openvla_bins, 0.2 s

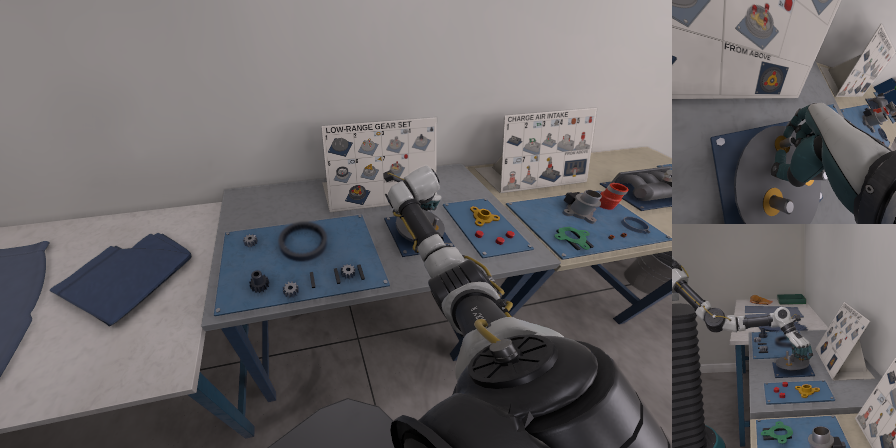R 268 -31 902, 0 72 69, 55 -58 60, 12, tips 18 27 107, 18 64 108, 6 44 64, -10 42 57, -22 41 52. Base. Head -33 43. Camera 640, 0 -72 -69

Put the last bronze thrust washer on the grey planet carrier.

128 130 129 128 128 128 0 128 128 128 128 128 128 128 128 128 128 128 128 128 128 128 128 128 128 128 128
